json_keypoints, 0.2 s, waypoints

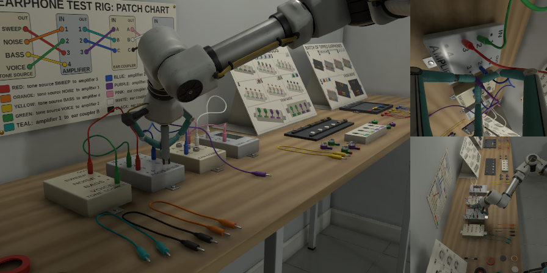R 719 -352 47, 45 -39 -81, 62 -52 59, 9, tips 0 -15 166, 9 4 165, -8 3 165. Base. Camera 67 282 318, 62 -75 -25, -77 -64 0
{"arm": {"points": [665.9, -305.2, 143.6, 710.3, -344.2, 38.1, 728.4, -359.4, 55.4], "thumb": [0.0, -14.6, 165.9], "index": [8.5, 4.3, 165.3], "middle": [-8.3, 3.4, 165.3]}, "base": [0.0, 0.0, 0.000]}

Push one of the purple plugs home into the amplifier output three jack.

{"arm": {"points": [667.8, -304.3, 135.5, 713.9, -348.3, 33.3, 726.4, -358.3, 45.2], "thumb": [0.0, -5.8, 160.8], "index": [-3.9, -1.8, 159.0], "middle": [3.9, -2.5, 159.2]}, "base": [-0.2, 0.1, 0.000]}
